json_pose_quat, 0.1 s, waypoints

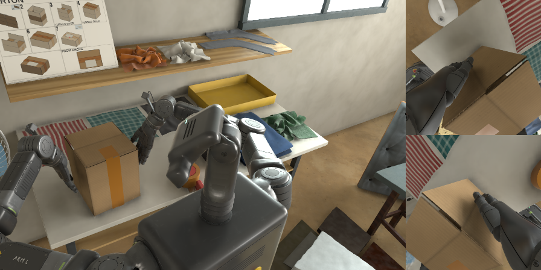R 566 -87 1005, 8 94 -34, 18 -35 -92, 29, tips 55 104 74, 27 143 97, 4 153 102, -17 145 98, -40 123 85. L 567 52 1004, 6 -94 -34, -19 -34 92, 28, tips 55 -104 74, 26 -140 101, 4 -153 102, -17 -145 97, -40 -124 84. Base. Camera -304 356 1805, 58 -55 -60, -63 -77 10
{"right": {"position": [0.566, -0.087, 1.005], "rotation": [0.567, -0.817, -0.053, -0.086], "gripper": 0.029, "thumb": [0.055, 0.104, 0.074], "index": [0.027, 0.143, 0.097], "middle": [0.004, 0.153, 0.102], "ring": [-0.017, 0.145, 0.098], "little": [-0.040, 0.123, 0.085]}, "left": {"position": [0.567, 0.052, 1.004], "rotation": [0.570, 0.815, -0.061, 0.078], "gripper": 0.028, "thumb": [0.055, -0.104, 0.074], "index": [0.026, -0.140, 0.101], "middle": [0.004, -0.153, 0.102], "ring": [-0.017, -0.145, 0.097], "little": [-0.040, -0.124, 0.084]}, "base": [0.000, 0.000, 0.000]}

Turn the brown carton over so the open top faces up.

{"right": {"position": [0.577, -0.085, 1.002], "rotation": [0.571, -0.820, -0.017, -0.035], "gripper": 0.028, "index": [0.027, 0.144, 0.096], "middle": [0.004, 0.153, 0.103], "ring": [-0.018, 0.145, 0.097]}, "left": {"position": [0.578, 0.049, 1.001], "rotation": [0.572, 0.819, -0.025, 0.025], "index": [0.027, -0.143, 0.097], "middle": [0.004, -0.153, 0.103], "ring": [-0.018, -0.145, 0.097], "little": [-0.040, -0.125, 0.084]}, "base": [0.000, 0.001, 0.000]}
